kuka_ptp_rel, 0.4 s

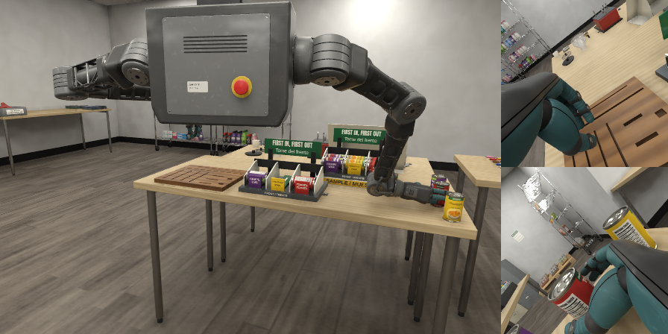R joints 68 48 -135 66 -144 91 56, 449 -672 53, 55 -81 -20, -83 -56 0, 71, tips 15 4 124, 24 90 126, 7 90 125, -10 40 66. L joints 46 77 -57 122 50 -51 42, 519 300 222, 10 -3 -99, -97 20 -10, 16, tips 15 -31 125, 24 -62 126, 6 -62 126, -10 -40 66. Torso joints 398. Base. Camera -834 -244 431, 95 21 -24, 21 -98 0

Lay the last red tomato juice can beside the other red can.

R: PTP_REL {A1 -0.38, A2 -0.32, A3 0.07, A4 -0.62, A5 0.13, A6 -0.28, A7 0.02}
R: GRIP(63.9)
R: SET_thumb({thumb_x -0.1, thumb_y 6.3, thumb_z 0.0})
R: SET_index({index_x -0.1, index_y -4.2, index_z 0.0})
R: SET_middle({middle_x 0.0, middle_y -5.2, middle_z 0.0})
